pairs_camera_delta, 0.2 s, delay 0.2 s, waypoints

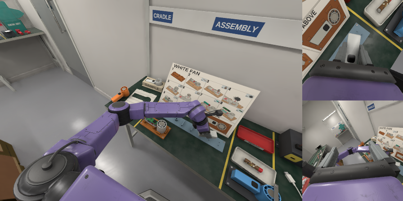R 276 42 120, -58 -53 61, 77 -13 62, 94. L 315 177 621, 56 64 52, -19 71 -68, 36. Base. Camera 1544, 0 -70 -72

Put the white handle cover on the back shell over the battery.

R: position x=+0 y=+0 z=-1 rotation rx=+0.0 ry=+0.1 rz=+0.0 | L: position x=-90 y=-50 z=+6 rotation rx=-0.4 ry=-33.3 rz=-34.4 grip=-4 | base forward=+0 left=+0 turn_left=+0.0
